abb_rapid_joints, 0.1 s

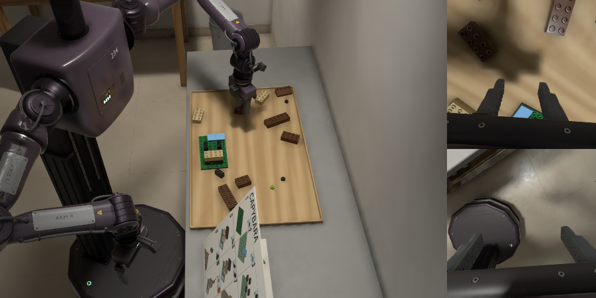R joints 52 77 -83 124 -69 -23 132, 305 -297 69, 0 0 -100, 0 -100 0, 110. L joints 80 80 -103 109 -69 -9 -9, 375 387 97, 0 0 -100, 80 -59 0, 48. Torso joints 781. Base. Camera 824 -846 1286, -27 63 -73, 93 37 -3
T_ROB_R: MoveAbsJ [52.3,77.0,-83.0,123.8,-68.7,-22.9,131.9], vmax, fine, tool0;
T_ROB_R: g_MoveTo 110.0;
T_ROB_L: MoveAbsJ [79.9,79.9,-102.6,108.9,-69.2,-8.6,-8.8], vmax, fine, tool0;
T_ROB_L: g_MoveTo 47.5;
Set_torso [780.7];
Set_base [0.0,0.0,0.0];

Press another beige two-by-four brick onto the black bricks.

T_ROB_L: MoveAbsJ [78.1,82.1,-102.0,101.1,-66.7,-6.1,-11.1], vmax, fine, tool0;
Set_base [0.0,-0.1,0.0];
